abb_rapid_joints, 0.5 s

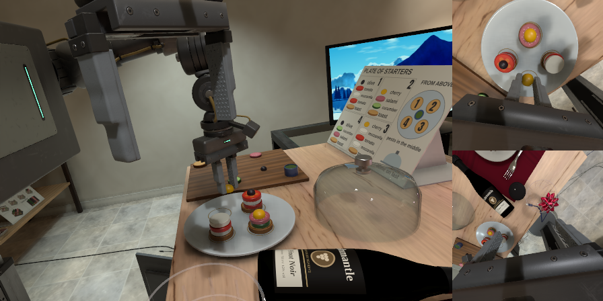R joints 137 31 -115 122 -69 34 -141, 431 -213 305, 0 0 -100, -64 -77 0, 110. L joints 102 16 -110 113 -71 4 132, 455 113 91, 0 0 -100, -81 -58 0, 24. Torso joints 802. Base. Camera 464 -451 349, 0 95 -30, 99 -5 -15
T_ROB_R: MoveAbsJ [137.0,30.6,-114.7,122.0,-69.4,34.2,-141.1], vmax, fine, tool0;
T_ROB_R: g_MoveTo 110.0;
T_ROB_L: MoveAbsJ [101.7,15.7,-109.8,113.1,-70.6,3.9,131.6], vmax, fine, tool0;
T_ROB_L: g_MoveTo 23.5;
Set_torso [802.0];
Set_base [0.0,0.0,0.0];

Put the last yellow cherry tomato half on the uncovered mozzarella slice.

T_ROB_R: MoveAbsJ [137.0,30.6,-114.7,122.0,-69.4,34.2,-141.0], vmax, fine, tool0;
T_ROB_L: MoveAbsJ [99.9,7.2,-107.5,112.7,-71.3,2.9,139.9], vmax, fine, tool0;
T_ROB_L: g_MoveTo 20.8;
Set_base [0.1,0.0,0.0];
